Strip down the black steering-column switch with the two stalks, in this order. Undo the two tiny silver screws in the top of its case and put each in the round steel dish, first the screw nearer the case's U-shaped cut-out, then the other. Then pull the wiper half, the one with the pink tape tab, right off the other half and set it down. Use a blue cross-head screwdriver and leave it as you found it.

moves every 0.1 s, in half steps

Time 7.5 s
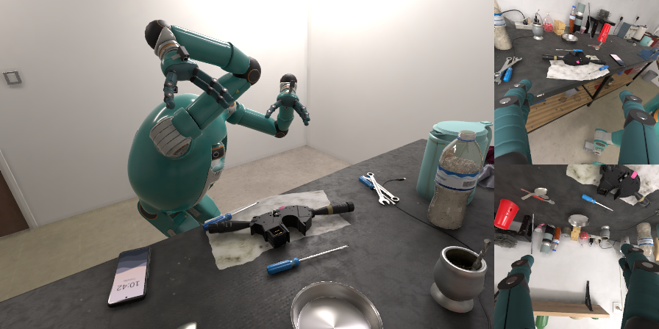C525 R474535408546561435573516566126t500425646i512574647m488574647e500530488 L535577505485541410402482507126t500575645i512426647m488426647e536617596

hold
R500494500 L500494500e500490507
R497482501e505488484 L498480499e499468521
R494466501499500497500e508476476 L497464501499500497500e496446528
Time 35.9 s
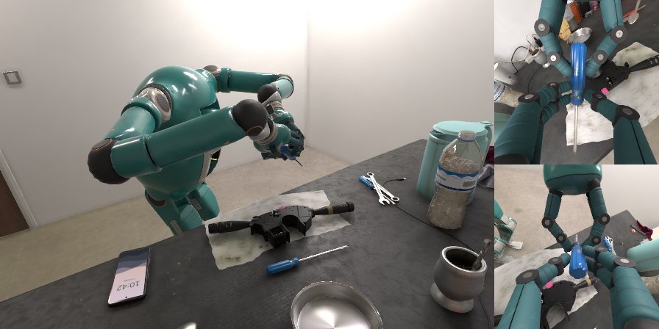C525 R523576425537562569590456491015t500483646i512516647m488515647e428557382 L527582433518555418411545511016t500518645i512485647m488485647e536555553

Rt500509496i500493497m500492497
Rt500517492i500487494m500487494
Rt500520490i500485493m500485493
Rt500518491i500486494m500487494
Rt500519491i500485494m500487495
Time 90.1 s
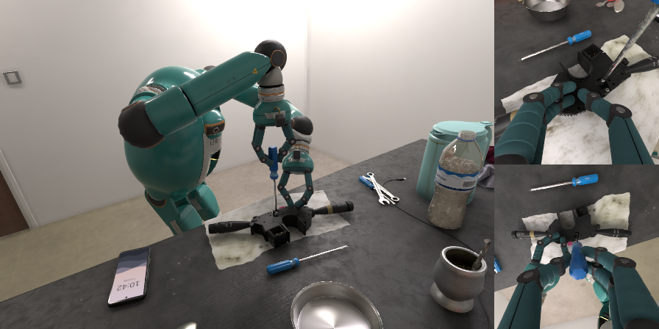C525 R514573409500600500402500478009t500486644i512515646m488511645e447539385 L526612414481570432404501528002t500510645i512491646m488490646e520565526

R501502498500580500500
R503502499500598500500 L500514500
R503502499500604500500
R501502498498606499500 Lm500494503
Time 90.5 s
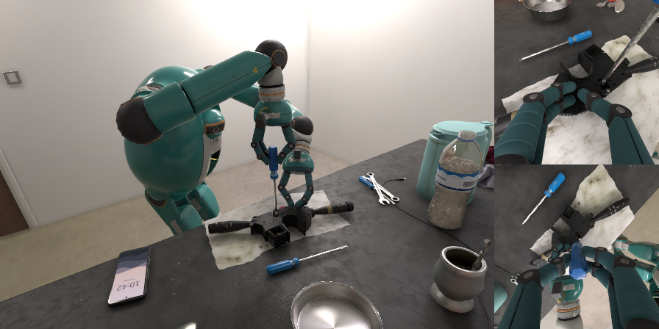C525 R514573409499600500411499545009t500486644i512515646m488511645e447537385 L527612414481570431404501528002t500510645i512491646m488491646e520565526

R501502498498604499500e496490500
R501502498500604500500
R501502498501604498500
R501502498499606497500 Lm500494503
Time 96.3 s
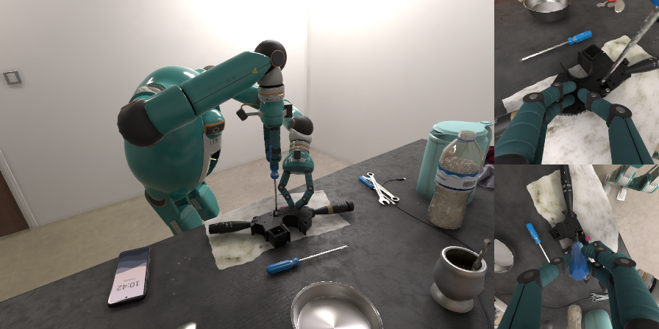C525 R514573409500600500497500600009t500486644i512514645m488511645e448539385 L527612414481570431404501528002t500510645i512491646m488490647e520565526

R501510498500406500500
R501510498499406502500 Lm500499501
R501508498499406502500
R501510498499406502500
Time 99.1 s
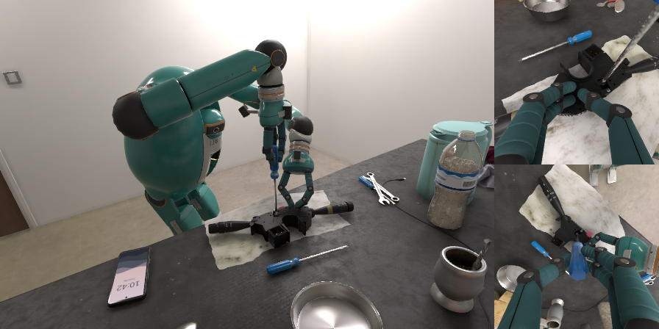C525 R513573409499600500535500594009t500486644i512514646m488511645e446535385 L527612414481570431404501528002t500510645i512491646m488491646e520565526

R501504498500604500500
R501504498500604500500
R502504497500606500500
R502504497500606500500 L499512502m500496502
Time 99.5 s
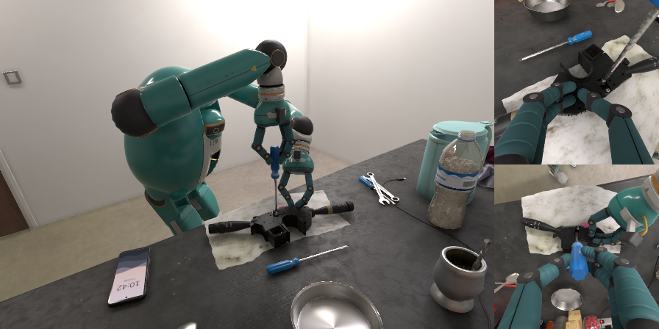C525 R514573409499600500591501542009t500486644i512514646m488511645e446533385 L527612414481570431404501528002t500510645i512491646m488491646e520566526

R499504497500604500500
R499504497500604500500e493490500
R501504498498606499500 L500514500m500497502
R501504498498606499500
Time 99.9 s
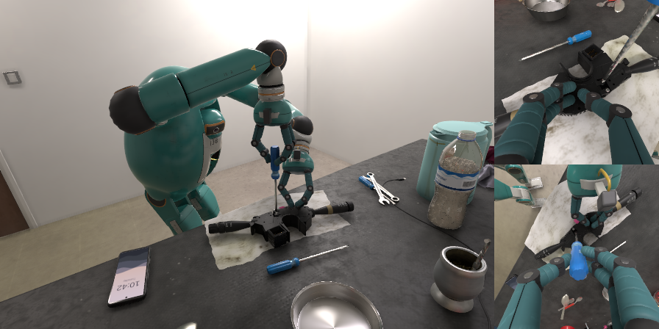C525 R514573409500600500590500457009t500486644i512514646m488511645e445532385 L527612414481570431404501528002t500510645i512491646m488491646e520565526

R501504498500604500500 L500512500
R501504498500604500500
R501504498500604500500 L499514502
R501504498500604500500
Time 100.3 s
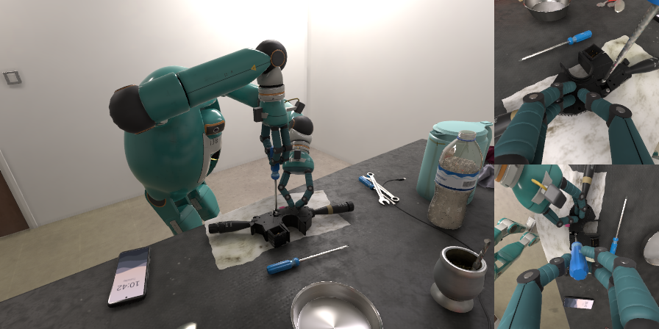C525 R514573409499600500534500406009t500486644i512514646m488511645e445531385 L527612414481570431404501528002t500510645i512491646m488491646e520565526

R501504498500606500500e497492501
R501502498500606500500
R501502498500606500500 L500512500
R501504498498604499500
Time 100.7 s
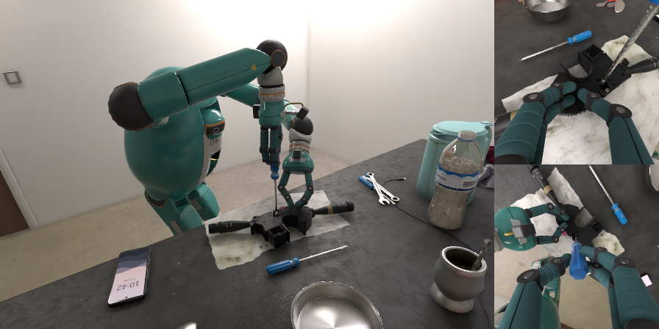C525 R514573409499600500458500409009t500486644i512514646m488511645e445530386 L527612414481570431404501528002t500510645i512491646m488491647e520566526

R501504498498598499500 Lm500496502
R501506498500562500500
R501508498
R499508497500504500500t500523488m500485494
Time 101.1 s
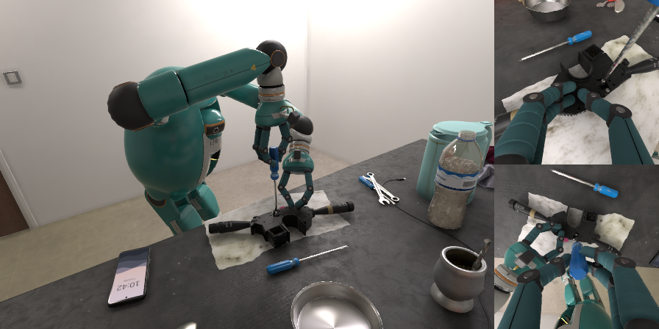C525 R514573409499600500422499438009t500486644i512514646m488511645e445530386 L527612414481570431404501528002t500510645i512491646m488490647e520565526

hold
hold
hold
R501508498500480500500
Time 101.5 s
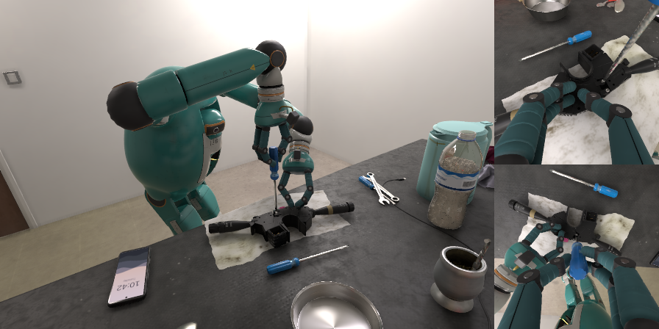C525 R514573409500600500421500438009t500486644i512514646m488511645e445530385 L527612414481570431404501528002t500510645i512491646m488490647e520566526

R501508498500444500500
R501508498499418502500
R501508498501408503500
R501508498502406501500 Lm500497502
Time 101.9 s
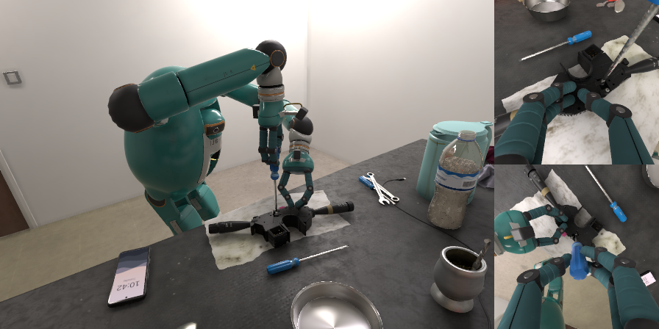C525 R514573409499600500470500405009t500486644i512514646m488511645e445531385 L526612414481570431404501528002t500510645i512491646m488490647e520566526

R501508498502408501500
R501508498500406500500
R501508498500406500500
R501508498499406502500
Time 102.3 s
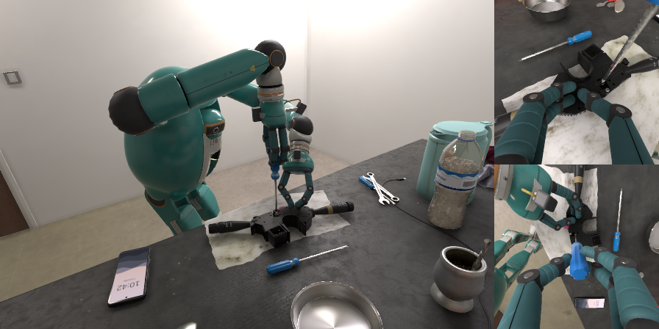C525 R514573409500600499536499407009t500487644i512514646m488511645e445532385 L527612414481570431404501528002t500510645i512491646m488491647e520565526

R501510498501406503500 L500514500
R503510499501406503500
R501508498502406501500 L500512500
R501508498502406501500
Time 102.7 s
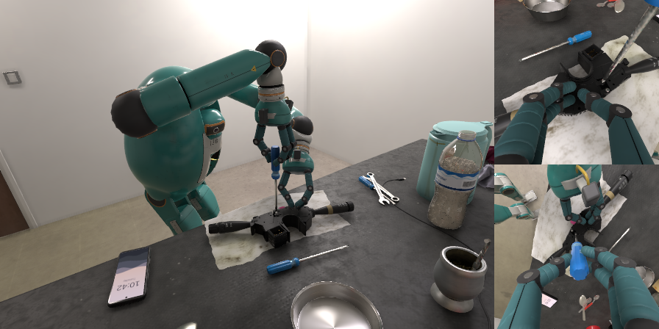C525 R514573409500600500587500450009t500487644i512514646m488511645e446534385 L527612414481570431404501528002t500510645i512491646m488491647e520565526

R499508497499406502500
R500508500499406502500
R500508500501406503500
R501508498501406503500
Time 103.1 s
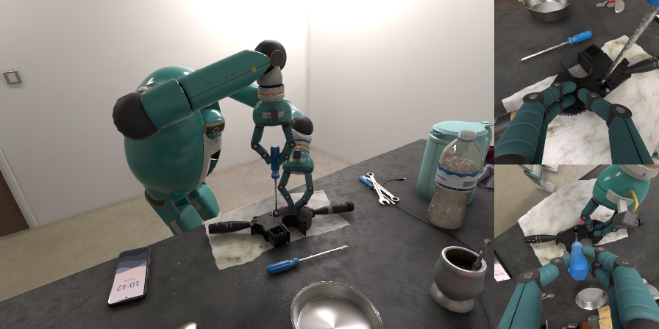C525 R514573409500600499599500516009t500487644i512514646m488511646e446535385 L527612414481570431404501528002t500510645i512491646m488491647e520565526

R501508498502406501500
R501510498501406503500
R501508498499406502500
R500508500499406502500
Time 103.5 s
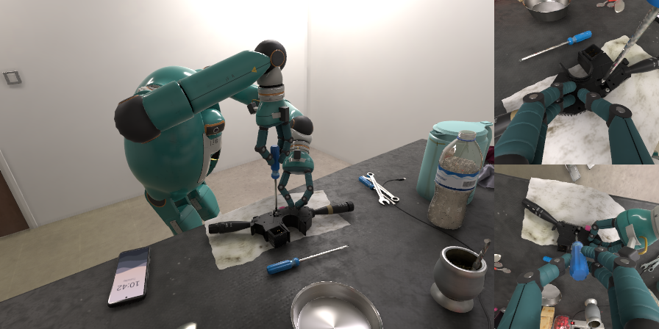C525 R514573409500600499567500574009t500487644i512514645m488511646e447536385 L527612414481570431404501528002t500510645i512491646m488491647e520565526

R498510499501406503500
R499510497501406503500
R501508498501406503500
R501508498499406502500 Lm500496501
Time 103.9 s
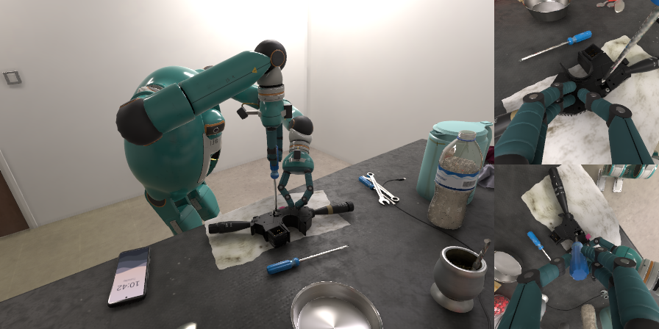C525 R514573409500600500506500600009t500487644i512514646m488511646e447538385 L527612414481570431404501528002t500510645i512491646m488491647e520565526

R501508498499406502500
R499510497499406502500
R501510498499404502500 Lm500496502
R501508498499406502500
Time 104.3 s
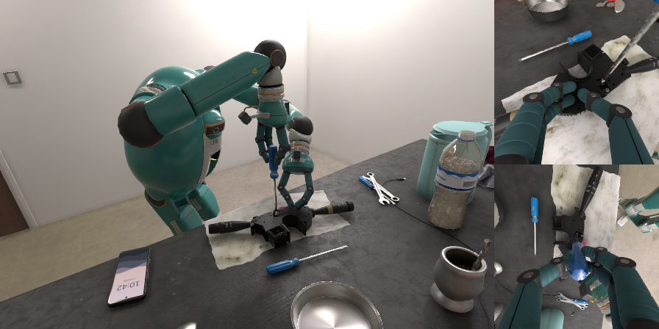C525 R514573409500600500441500581009t500487644i512514645m488511646e448539385 L526612414481570431404501528002t500510645i512491646m488490646e520566526

R501508498501406503500
R501510498501406503500 L502514501
R501510498500406500500
R502508497500406500500
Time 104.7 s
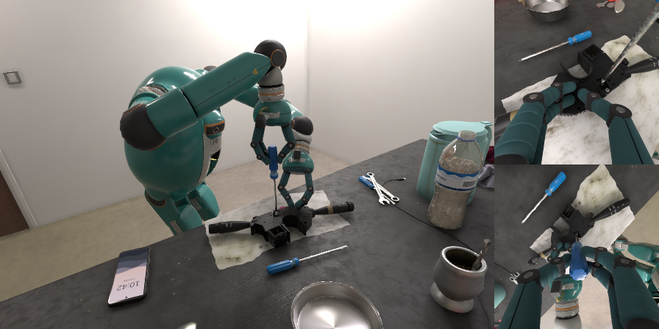C525 R514573409500600500406500534009t500487644i512514646m488511645e448541385 L526612414481570431404501528002t500510645i512491646m488490646e520566526

R502508497499406502500
R501508498499414502500
R501508498500444500500 L501512503
hold
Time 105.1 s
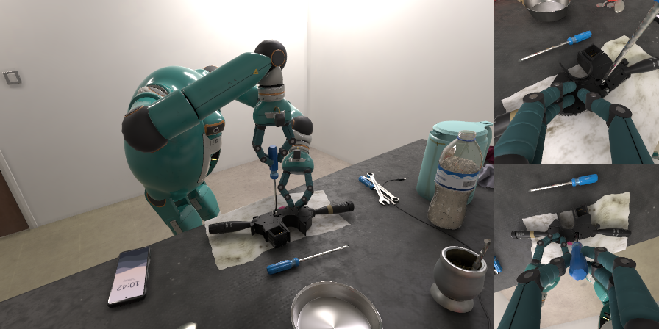C525 R514573409500600500403500478009t500487644i512514646m488511645e449542385 L526612414481570431404501528002t500510645i512491646m488490647e520566526

hold
Lm500497502
hold
R501504498e496494500
R501502498500504500500e496484500 Lm500498502
R501502498500540500500e488466500
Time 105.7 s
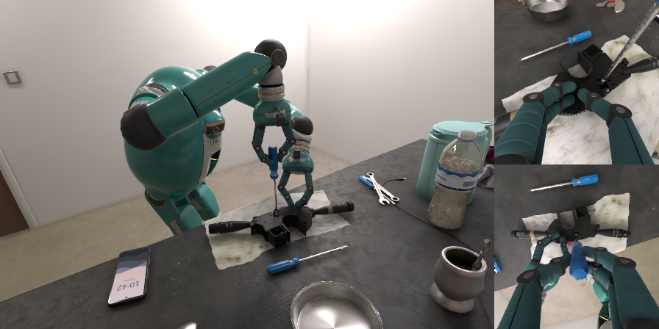C525 R514573409499600500402499479009t500487644i512514646m488511646e448540385 L526612414481570431404501528002t500510645i512491646m488491647e520566526

R501500498500580500500
R501502498498600499500e494482501
R501502498498604499500
R501502498501604498500
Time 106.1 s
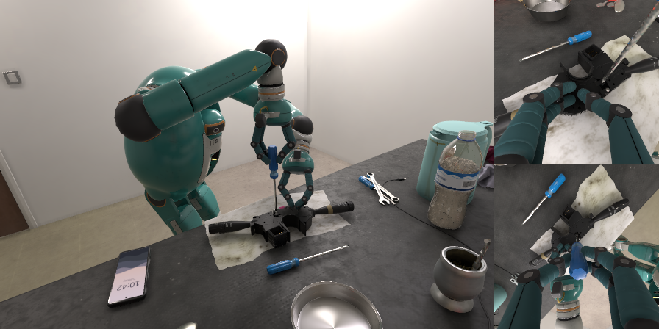C525 R514573409499600499410500545009t500486644i512514646m488511646e447536385 L527612414481570431404501528002t500510645i512491646m488491647e520565526

R501502498501606498500 Lm500496502
R501502498500604500500
R503502499500604500500e497490501
R501502498498604499500
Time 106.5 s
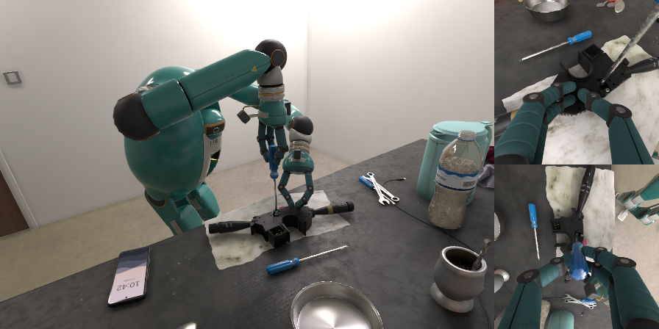C525 R514573409499600500468500595009t500486644i512514646m488511646e446535385 L527612414481570431404501528002t500510645i512491646m488491647e520565526

R501502498498604499500
R501502498500604500500
R501502498500604500500 Lm500496501
R501502498500604500500
